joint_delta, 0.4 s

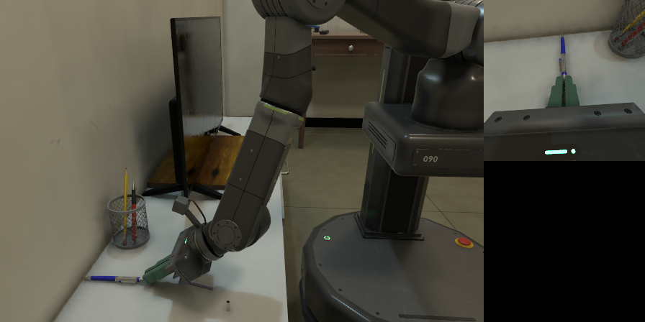R joints 55 87 68 52 -37 156, 303 -605 20, 0 -82 -58, -100 0 0, 3. Torso joints 266. Camera 823 -389 481, -92 -7 -39, -7 100 -1

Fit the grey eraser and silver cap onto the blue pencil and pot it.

R503500496501505496497
